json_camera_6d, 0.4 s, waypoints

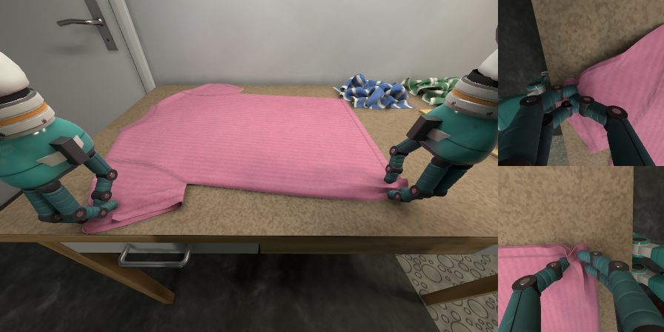R 269 38 298, 0 73 69, -15 68 -72, 16, tips 0 -25 146, 12 3 146, -12 13 147. L -239 64 275, 0 72 69, 15 -68 72, 0, tips 0 -8 137, 12 -12 143, -12 1 140. Base. Head 0 43. Camera 1049, 0 -73 -68
{"right": {"position": [0.269, 0.038, 0.298], "rotation": [0.989, 0.098, -0.109, -0.147, 0.682, -0.717], "gripper": 0.016, "thumb": [0.000, -0.025, 0.146], "index": [0.012, 0.003, 0.146], "middle": [-0.012, 0.013, 0.147]}, "left": {"position": [-0.239, 0.064, 0.275], "rotation": [-0.989, -0.101, 0.108, 0.148, -0.681, 0.717], "gripper": 0.000, "thumb": [0.000, -0.008, 0.137], "index": [0.012, -0.012, 0.143], "middle": [-0.012, 0.001, 0.140]}, "base": [0.000, 0.000, 0.000], "head": [0.001, 0.751]}

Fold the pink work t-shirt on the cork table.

{"right": {"position": [0.270, 0.041, 0.301], "rotation": [0.990, 0.091, -0.109, -0.142, 0.679, -0.720], "gripper": 0.000, "thumb": [0.000, 0.011, 0.128], "index": [0.012, -0.022, 0.132], "middle": [-0.012, -0.017, 0.133]}, "left": {"position": [-0.239, 0.066, 0.278], "rotation": [-0.988, -0.106, 0.116, 0.157, -0.677, 0.719], "gripper": 0.000, "thumb": [0.000, -0.024, 0.126], "index": [0.012, 0.006, 0.136], "middle": [-0.012, 0.012, 0.135]}, "base": [0.000, 0.000, 0.000], "head": [0.001, 0.750]}
